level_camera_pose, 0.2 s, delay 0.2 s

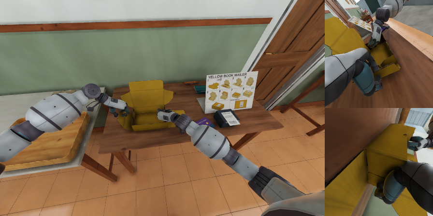R 13 634 570, 2 36 93, -100 7 -1, 0, tips 25 44 132, 28 63 134, 8 59 84. L -277 594 478, -1 100 1, -97 0 -23, 0, tips 24 -43 132, 29 -63 132, 9 -59 83. Base. Head -9 47. Camera 1461, 0 73 68, 100 0 0
R503658392502536593400507499000t500500500i500500500m500500500 L431649369499600501403500477000t500500500i500500500m500500500 B500500500 E500500

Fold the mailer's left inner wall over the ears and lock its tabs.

R503660393501532595400505499000t502519490i503485489m500498499 L441644371485599496404485476000t504479489i502511493m500502498
